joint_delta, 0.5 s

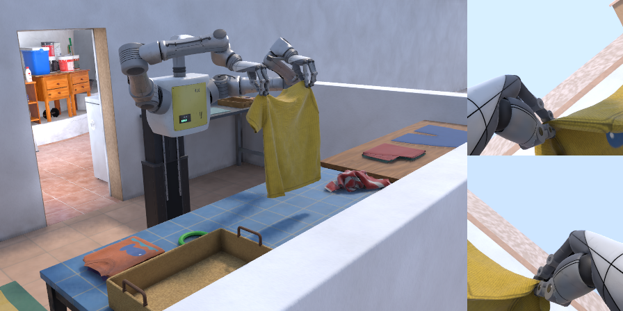R joints 114 65 -85 94 -108 55 -124, 718 -131 554, 42 7 -91, 89 15 42, 0, tips 17 41 135, 26 54 136, 9 55 137, -11 51 132. L joints 78 53 -42 113 47 -83 59, 720 140 553, 41 -8 -91, -89 16 -42, 0, tips 18 -44 134, 27 -55 136, 3 -50 134, -11 -50 130. Torso joints 781. Base. Camera 1850 -1432 810, -68 68 -28, 71 70 -3

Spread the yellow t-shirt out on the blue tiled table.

R499500500498501499499500t505540479i493477488m496485492 L499500499502495501499500t505463480i492524488m502508495r500499500 B500500500
